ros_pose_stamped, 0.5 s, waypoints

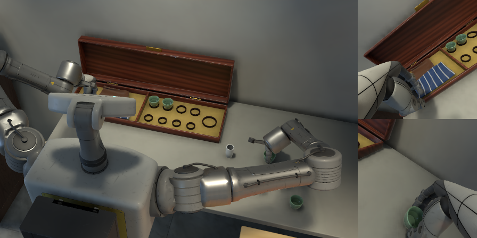R 619 -468 36, 0 0 -100, 99 -17 0, 42, tips 13 18 134, 26 77 136, 7 76 136, -11 44 71. L 610 284 163, -9 0 -100, -100 -1 9, 9, tips 17 -38 135, 24 -63 135, 6 -63 136, -11 -64 132. Base. Camera -555 -356 1382, 68 16 -72, 24 -97 2
right_pose: {position: {x: 0.6188, y: -0.4684, z: 0.0355}, orientation: {x: 0.765, y: 0.644, z: 0.002, w: 0.000}}
right_gripper: {position: 0.0423}
right_thumb: {thumb_x: 0.0132, thumb_y: 0.0179, thumb_z: 0.1344}
right_index: {index_x: 0.0259, index_y: 0.0765, index_z: 0.1358}
right_middle: {middle_x: 0.0072, middle_y: 0.0763, middle_z: 0.1361}
right_ring: {ring_x: -0.0110, ring_y: 0.0436, ring_z: 0.0713}
left_pose: {position: {x: 0.6103, y: 0.2844, z: 0.1628}, orientation: {x: 0.709, y: -0.704, z: -0.031, w: 0.033}}
left_gripper: {position: 0.0086}
left_thumb: {thumb_x: 0.0165, thumb_y: -0.0384, thumb_z: 0.1346}
left_index: {index_x: 0.0245, index_y: -0.0631, index_z: 0.1352}
left_middle: {middle_x: 0.0062, middle_y: -0.0633, middle_z: 0.1356}
left_ring: {ring_x: -0.0115, ring_y: -0.0638, ring_z: 0.1316}
base: {forward: 0.0000, left: 0.0000, turn_left: 0.000}

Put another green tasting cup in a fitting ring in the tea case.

right_pose: {position: {x: 0.6187, y: -0.4684, z: 0.0354}, orientation: {x: 0.765, y: 0.644, z: 0.002, w: 0.000}}
right_gripper: {position: 0.0252}
right_thumb: {thumb_x: 0.0148, thumb_y: 0.0355, thumb_z: 0.1311}
right_index: {index_x: 0.0245, index_y: 0.0697, index_z: 0.1344}
right_middle: {middle_x: 0.0064, middle_y: 0.0699, middle_z: 0.1333}
right_ring: {ring_x: -0.0110, ring_y: 0.0436, ring_z: 0.0662}
left_pose: {position: {x: 0.6102, y: 0.2845, z: 0.1628}, orientation: {x: 0.709, y: -0.704, z: -0.031, w: 0.033}}
left_gripper: {position: 0.0088}
left_thumb: {thumb_x: 0.0166, thumb_y: -0.0385, thumb_z: 0.1346}
left_index: {index_x: 0.0245, index_y: -0.0632, index_z: 0.1352}
left_middle: {middle_x: 0.0062, middle_y: -0.0632, middle_z: 0.1356}
left_ring: {ring_x: -0.0115, ring_y: -0.0640, ring_z: 0.1318}
base: {forward: 0.0000, left: -0.0001, turn_left: 0.000}
